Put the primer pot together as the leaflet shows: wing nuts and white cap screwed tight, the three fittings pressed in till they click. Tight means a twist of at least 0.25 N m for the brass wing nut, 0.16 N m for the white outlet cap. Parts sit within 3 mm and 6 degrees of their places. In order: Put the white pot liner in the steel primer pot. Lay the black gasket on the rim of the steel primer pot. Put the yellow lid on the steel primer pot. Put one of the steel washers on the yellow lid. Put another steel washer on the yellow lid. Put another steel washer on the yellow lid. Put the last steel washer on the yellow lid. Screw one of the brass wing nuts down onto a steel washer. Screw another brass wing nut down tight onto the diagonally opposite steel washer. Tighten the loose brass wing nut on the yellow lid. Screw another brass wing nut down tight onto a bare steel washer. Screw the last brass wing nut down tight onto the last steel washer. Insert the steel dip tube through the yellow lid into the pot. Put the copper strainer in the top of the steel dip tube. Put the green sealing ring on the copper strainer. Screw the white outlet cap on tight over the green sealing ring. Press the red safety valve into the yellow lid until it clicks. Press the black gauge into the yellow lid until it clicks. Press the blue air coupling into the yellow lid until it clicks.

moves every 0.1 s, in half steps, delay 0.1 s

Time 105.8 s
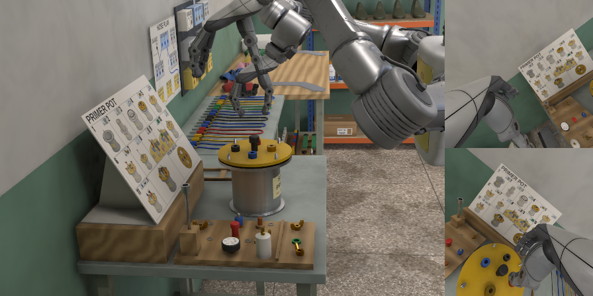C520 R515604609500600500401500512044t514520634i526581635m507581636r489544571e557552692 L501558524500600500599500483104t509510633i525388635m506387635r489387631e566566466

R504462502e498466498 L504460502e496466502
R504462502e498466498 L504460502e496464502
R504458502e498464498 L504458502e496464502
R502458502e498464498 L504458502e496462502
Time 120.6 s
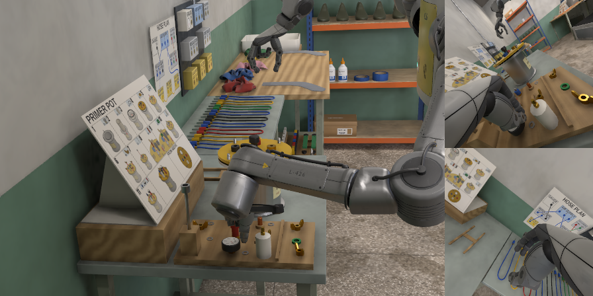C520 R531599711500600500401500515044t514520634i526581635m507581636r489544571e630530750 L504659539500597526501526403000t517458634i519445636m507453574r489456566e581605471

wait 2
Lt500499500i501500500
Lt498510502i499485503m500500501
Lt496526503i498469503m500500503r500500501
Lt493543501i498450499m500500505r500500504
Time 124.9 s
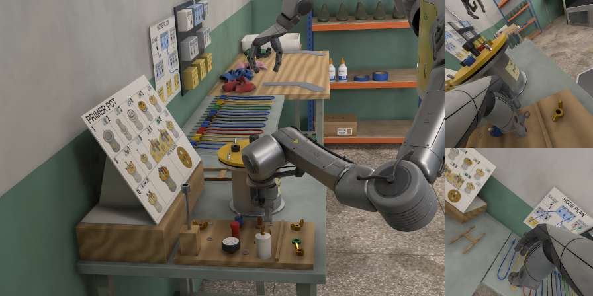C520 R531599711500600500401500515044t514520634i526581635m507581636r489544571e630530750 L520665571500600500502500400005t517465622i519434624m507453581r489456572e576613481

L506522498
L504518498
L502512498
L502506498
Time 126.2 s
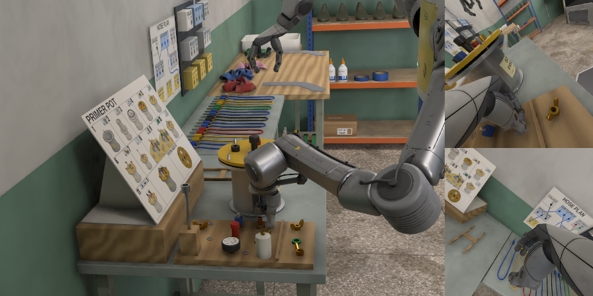C520 R531599711499600500401499515044t514520634i526581635m507581636r489544571e630530750 L521670571500600500502500400000t518461623i519437624m507453580r489456572e578615482

Lr500500497
Lm500500497r500500497
Li500505498m500500497r500500497
hold
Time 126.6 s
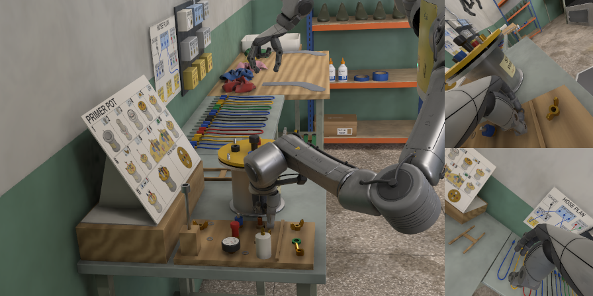C520 R531599711499600500401500515044t514520634i526581635m507581636r489544571e630530750 L521670571500600500502500400000t518461623i519437624m507453576r489456567e578615482

Lm500500497r500500497
L502500496t501494498m500500497r500499497
L500488496
L500474494m500500497r500499498
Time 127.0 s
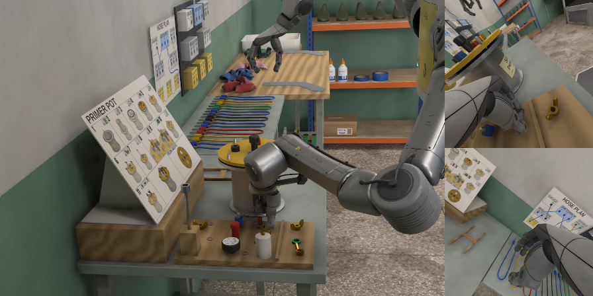C520 R531599711500600500401500515044t514520634i526581635m507581636r489544571e630530750 L521670571500600500502500400000t518461623i519437624m507453572r489456564e578615482

L501464490t501496498i501504498m500499498r500499499
L503462484m500499500
L501462474m500500502r500500501
L500464464t500497499
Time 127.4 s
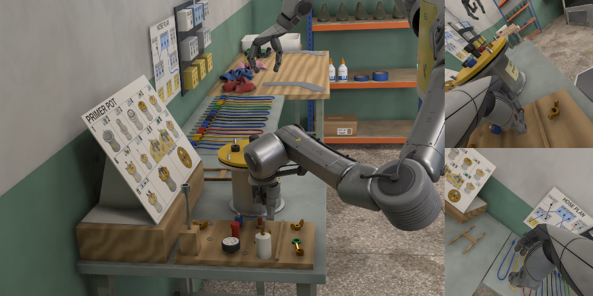C520 R531599711499600500401499515044t514520634i526581635m507581636r489544571e630530750 L521662568500600500502500400000t518461622i519437624m507452571r489455563e577611479

L498466456500502500500m500500502r500501502
L498466454
L498468462
L495468476500502498500
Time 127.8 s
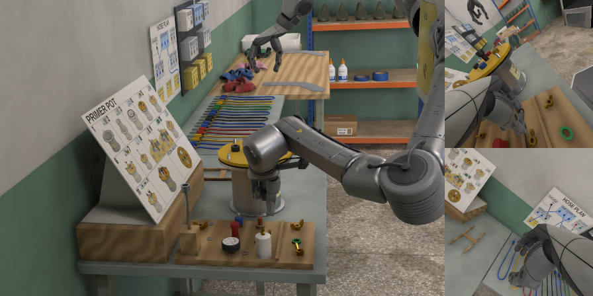C520 R531599711500600500401500515044t514520634i526581635m507581636r489544571e630530750 L520655559499600500501500400000t518461623i519437624m507452573r489456565e578605472

L494468492500504498500
L494466504500504500500
L493464514500504500500
L491460524500504500500
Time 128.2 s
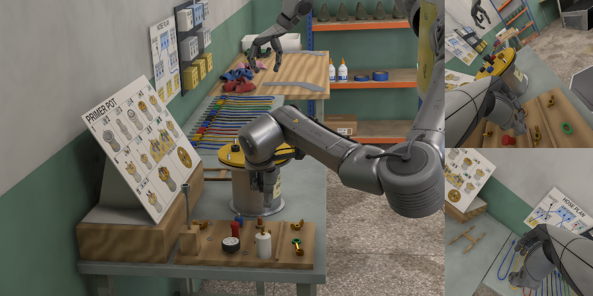C520 R531599711500600500401500515044t514520634i526581635m507581636r489544571e630530750 L519648558500600500499500400000t518461623i519437624m507452573r489456565e577600471

L488454537500504500500
L487448549500506500500
L484442565500508500500
L482438577500508500500
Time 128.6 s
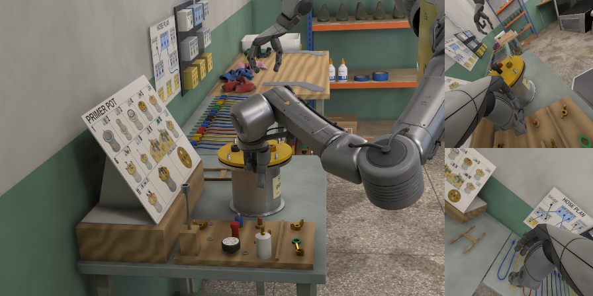C520 R531599711500600500401500515044t514520634i526581635m507581636r489544571e630530750 L516638567500600500495500400000t518461623i519437624m507452573r489456565e569598475

L481440585500508500500
L481444587502508500500
L481452585502508500500
L482460583500506500500
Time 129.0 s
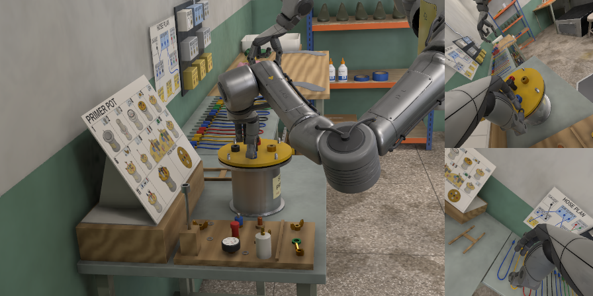C520 R531599711500600500401500515044t514520634i526581635m507581636r489544571e630530750 L511626586500600500489500401000t518461623i519437624m507452573r489456565e554596489

L482468581500506500500
L482476577502508500500
L482484573502508502500t500496499
L482492571502506502500t500495498
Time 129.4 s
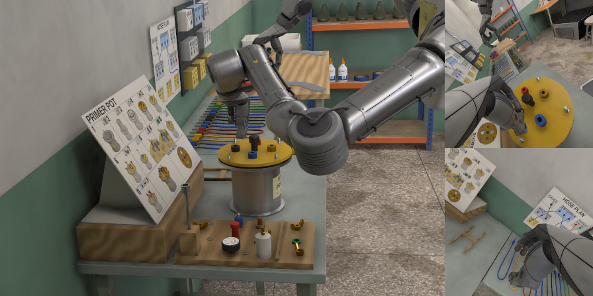C520 R531599711500600500401500515044t514520634i526581635m507581636r489544571e630530750 L506620603501600500483500401000t518461623i519437624m507452573r489456565e543593505

L480498575502506502500i501505498m500500499r500499499
L480504577502506502500t501494498i501506498m500500498r500499498
L484510567500506502500
L487514551500506502500m500500498r500499498
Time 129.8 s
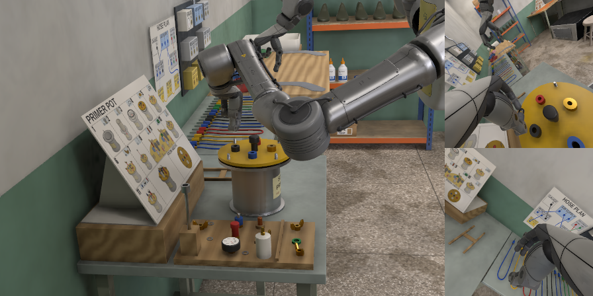C520 R531599711500600500401500515044t514520634i526581635m507581636r489544571e630530750 L502621620501600500478500402000t518461623i519437624m507452572r489455564e536591521

L492518532
L495520516
L500512506t500496498i500505497
Lt500497499i500504498m500500501r500501501
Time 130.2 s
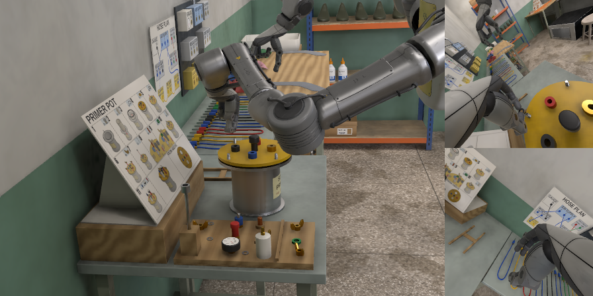C520 R531599711500600500401500515044t514520634i526581635m507581636r489544571e630530750 L500625627500600499476500403000t518460623i519437624m507452570r489454562e535591530

Lm500500502r500501502
hold
Lm500500502
hold
hold
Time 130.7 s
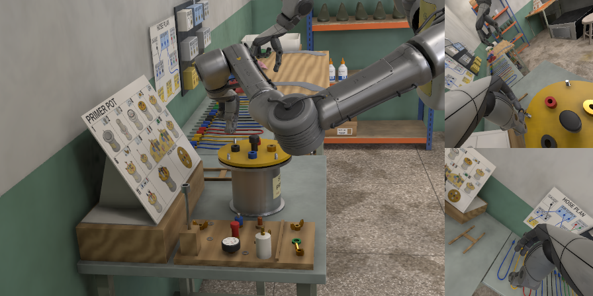C520 R531599711500600500401500515044t514520634i526581635m507581636r489544571e630530750 L500625627500600500476500403000t518461623i519437624m507452573r489455564e535592530

L500498494
hold
hold
hold
L506504498
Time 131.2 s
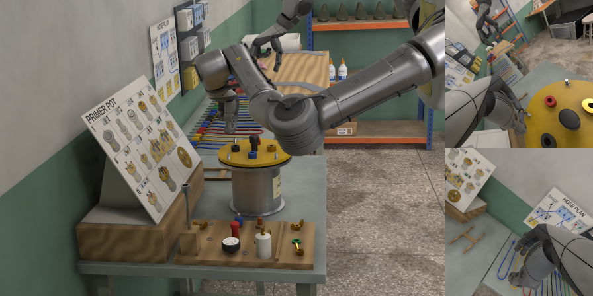C520 R531599711500600500401500515044t514520634i526581635m507581636r489544571e630530750 L500625627500600500476500403000t518461623i519437624m507452573r489455564e535592530

L508508498500502500500
L508510496
L506508496
L502508496
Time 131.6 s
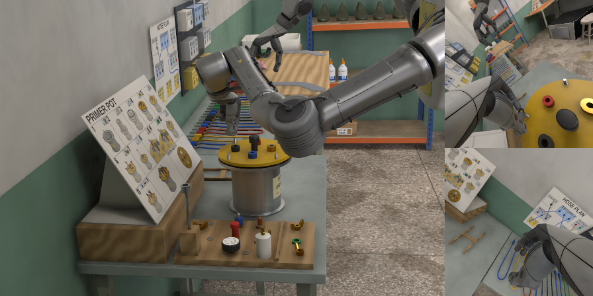C520 R531599711500600500401500515044t514520634i526581635m507581636r489544571e630530750 L501627627500600500475500403000t518461623i519437624m507452573r489455564e536593530

L502508498
L502508498
L502508498
L502510498
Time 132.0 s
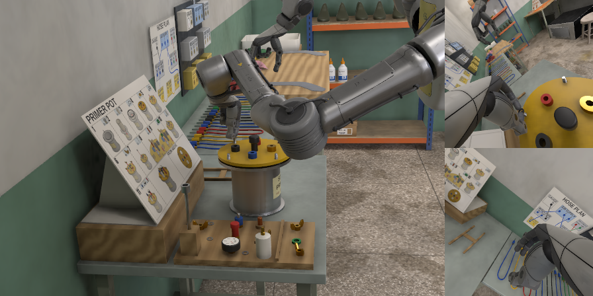C520 R531599711500600500401500515044t514520634i526581635m507581636r489544571e630530750 L501629627500600500475500403000t518461623i519437624m507452573r489455564e536594530

L502512498
L502512498
L502512498
hold
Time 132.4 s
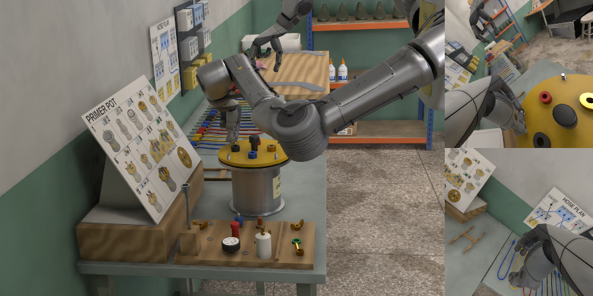C520 R531599711500600500401500515044t514520634i526581635m507581636r489544571e630530750 L501632627500600500475500403000t518461623i519437624m507452573r489455564e537595530

hold
L502498496
hold
Lt500498499i501503498r500500501
Lt500499500i500501500
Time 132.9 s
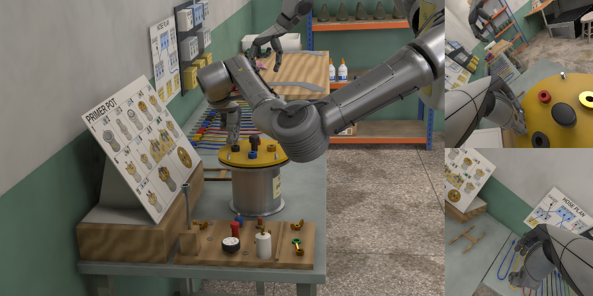C520 R531599711499600500401500515044t514520634i526581635m507581636r489544571e630530750 L501633627500600500475500403000t518461623i519437624m507452573r489455564e537596530

Lt500501500i500499500r500500499
Lr500500499
Lt500502500i500499500
Lt499504500i499497500m500500502r500501502
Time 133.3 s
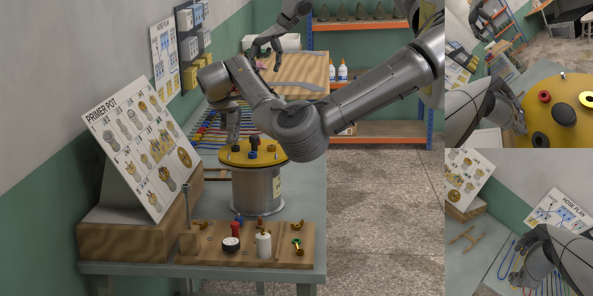C520 R531599711500600500401500515044t514520634i526581635m507581636r489544571e630530750 L501633627500600500475500403001t518461623i519436624m507452573r489455564e537596530

Lt499505500i499495500m500501504r500501505
Li499496500m500501505r500501506
Li500498500
Lm499500502r500500503
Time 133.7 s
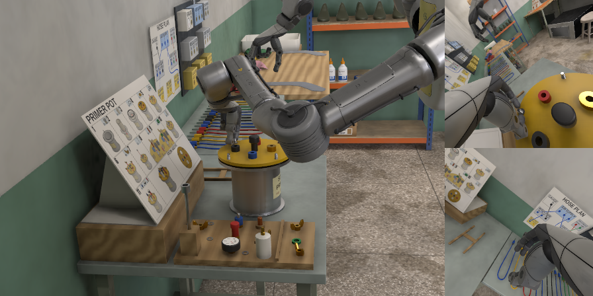C520 R531599711500600500401500515044t514520634i526581635m507581636r489544571e630530750 L501633627500600500475500403007t517466623i518432624m507453577r489456569e537596530

L502496498m499500502
L502484498
L502470496t500498500i500502500
L500464492502498500500m500499501
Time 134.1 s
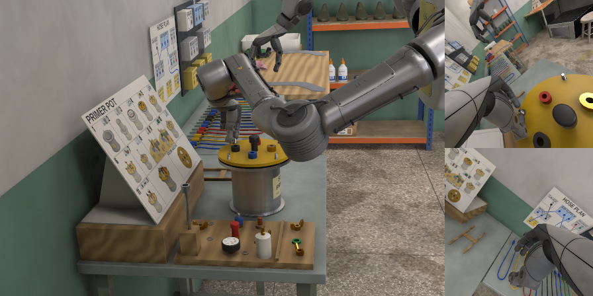C520 R531599711500600500401500515044t514520634i526581635m507581636r489544571e630530750 L501630627500600500475500403008t517467623i518431624m506454579r489456571e537595530

L497464488502496500500
L491472479500494500500t500500499
L487480473500490500500
L482488465500488500500
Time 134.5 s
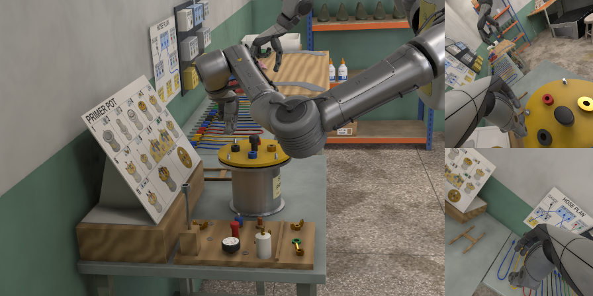C520 R531599711499600500401500515044t514520634i526581635m507581636r489544571e630530750 L499624624500600500479500402006t517465622i518433624m506453580r489456571e536592528

L478492457500486500500
L477496451500484500500
L475500449500482500500
L477504451500484500500
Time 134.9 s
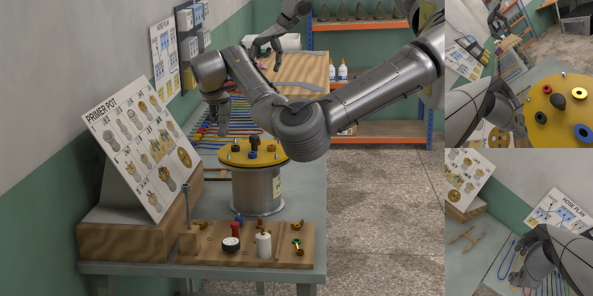C520 R531599711499600500401500515044t514520634i526581635m507581636r489544571e630530750 L494623615500600500490500400006t517465622i518433624m506453580r489456571e537592521

L477508451500484500500
L481516451500486500500
L482522453500486500500
L482528453500488500500
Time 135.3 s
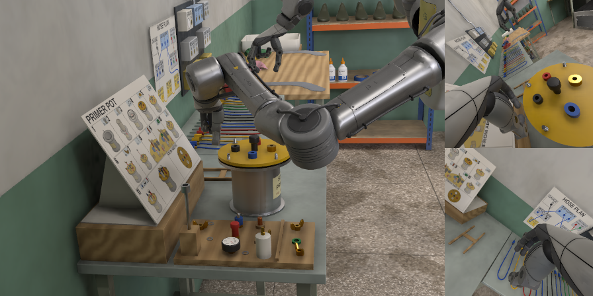C520 R531599711499600500401500515044t514520634i526581635m507581636r489544571e630530750 L489626605500600500501500400006t517465622i518433624m506453580r489456571e540593513

L482534453500488500500
L485542451500486500500
L487548447500484500500
L487554445500482502500
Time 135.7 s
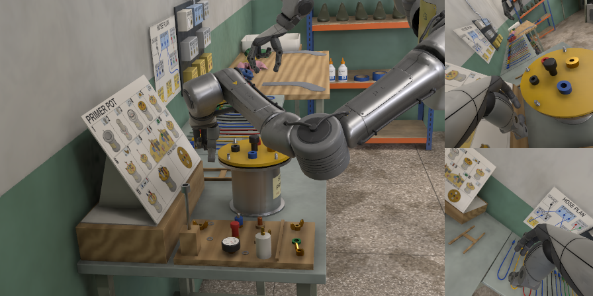C520 R531599711499600500401500515044t514520634i526581635m507581636r489544571e630530750 L485634595501600500512500401006t517465622i518433624m506453580r489456571e544596507

L487558447500482502500
L491558449500480500500
L494558454500478500500
L496558460500476502500
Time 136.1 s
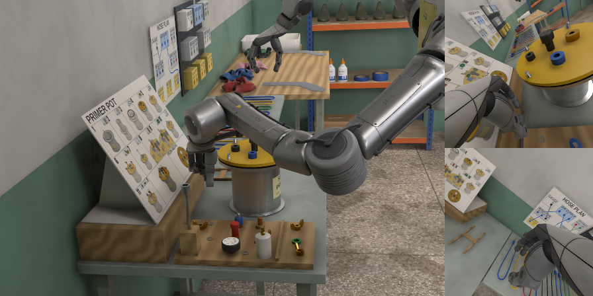C520 R531599711499600500401500515044t514520634i526581635m507581636r489544571e630530750 L482647584501600500526500403006t517465622i518433624m506453580r489456571e550602501

L498558464500476502500
L500554470500480500500
L501548478500486500500
L501540486500492502500
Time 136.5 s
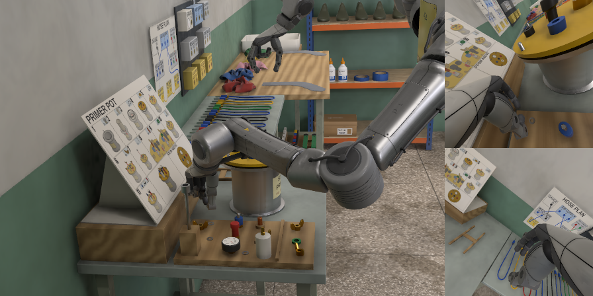C520 R531599711499600500401499515044t514520634i526581635m507581636r489544571e630530750 L481659577501600501541500409006t517465622i518433624m506453580r489456571e557608498

L502532492500494502500
L502516496
hold
hold
